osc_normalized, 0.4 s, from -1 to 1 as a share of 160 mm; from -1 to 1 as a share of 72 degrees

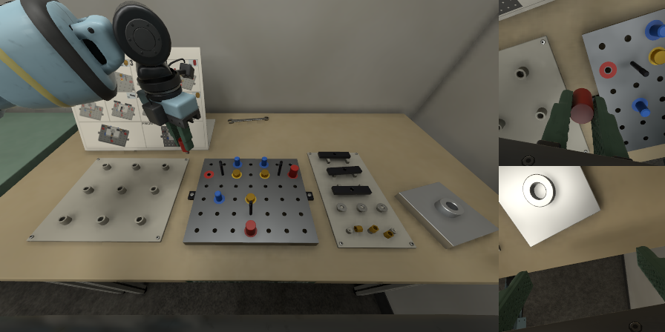R 322 -522 136, 0 1 -100, 0 -100 -1, 110. L 525 157 125, 0 0 -100, -51 -86 0, 21. Base. Head 0 48. Camera 214 0 385, 67 0 -74, 0 -100 0

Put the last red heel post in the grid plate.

[0.000, 0.000, 0.000, 0.000, 0.000, 0.000, -1.00, -0.059, -0.228, -0.186, 0.000, 0.000, 0.000, 0.80, 0.000, 0.000, 0.000, 0.000, 0.000]
